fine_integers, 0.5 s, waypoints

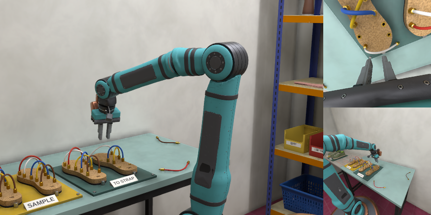R 561 93 120, 25 -4 -97, 17 98 0, 24. Camera -980 1003 627, 77 -61 -21, -62 -79 1
56150,9348,12013,2528,28704,-311,2367

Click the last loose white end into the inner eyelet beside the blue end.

57610,12017,9013,-9225,25960,2012,2367
